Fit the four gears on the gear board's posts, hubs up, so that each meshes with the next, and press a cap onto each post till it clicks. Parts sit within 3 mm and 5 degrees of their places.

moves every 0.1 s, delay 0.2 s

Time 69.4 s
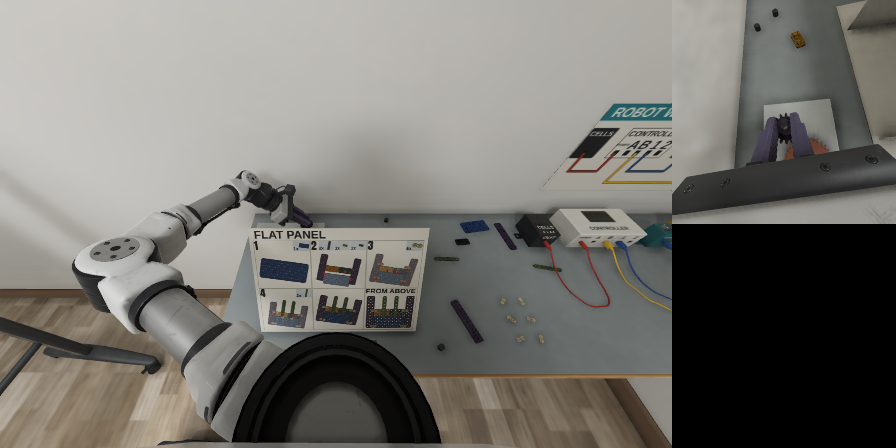C549 R479652383568573507511500401018e423576295

R500499501e517469515
Re513479511
hold
hold
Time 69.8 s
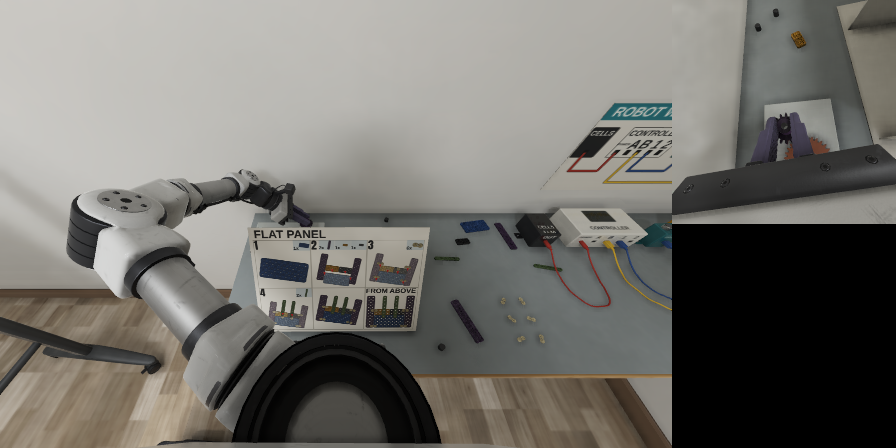C549 R479652383567574508512500401018e429560301

R500500500
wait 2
R502504498
R504507497e496507496
R503509497e495510496
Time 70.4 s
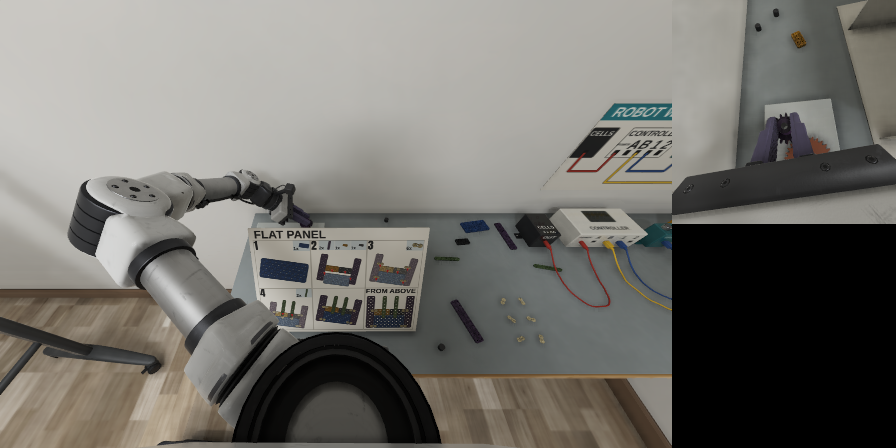C549 R479652383567574507512500401018e431559303

R501507499e496509497
R500507500
R500508500
R500509500
